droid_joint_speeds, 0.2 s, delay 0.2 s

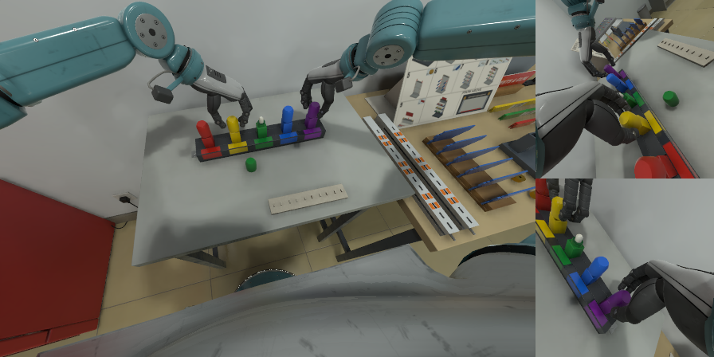R joints 133 58 -125 115 74 -46 46, 552 -241 93, -2 0 -100, 94 33 -2, 33, tips 15 23 125, 24 71 125, 6 71 126. L joints 106 20 -92 80 110 -58 -32, 554 -15 95, 1 2 -100, -5 100 2, 33, tips 15 -23 124, 24 -71 126, 6 -71 125. Torso joints 187. Base. Camera 186 -16 422, 48 -12 -87, -25 -97 0

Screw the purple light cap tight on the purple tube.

[-0.49, -0.04, 0.53, -0.61, 1.44, -0.35, -2.54, 0.65, 0.000, 0.000, 0.000, 0.000, 0.000, 0.000, 0.000, 0.000, 0.000, 0.31, -0.05, -0.35, 0.55, -1.37, -0.01, 2.69, 0.66, 0.000, 0.000, 0.000, 0.000, 0.000, 0.000, 0.000, 0.000, 0.000, 0.003, 0.000, 0.000, 0.00]
